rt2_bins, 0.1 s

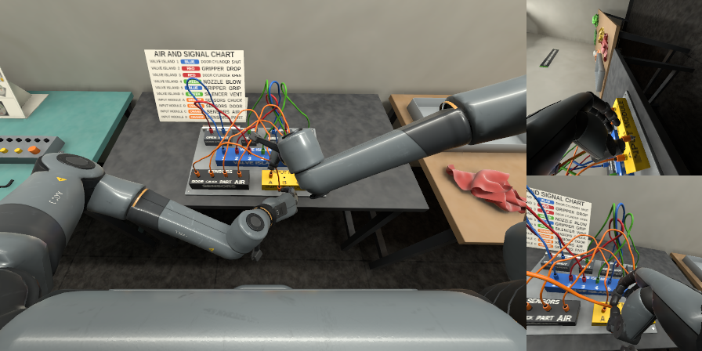R 488 -27 214, 3 36 -93, 91 -39 -12, 0, tips 17 37 107, 24 51 109, 6 45 63, -14 42 56. L 406 -49 120, 67 11 -73, -23 97 -6, 24, tips 17 -27 124, 25 -67 125, 6 -67 124, -14 -67 121. Base. Head 0 57. Camera 120 0 713, 54 0 -84, 0 -100 0

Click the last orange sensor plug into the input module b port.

0 132 128 128 128 128 128 255 128 128 128 128 128 128 128 128 128 128 128 128 129 128 128 128 128 128 192 128 128 128 128 128 128 128 128 128 128 128 128 128 128 128 128 128
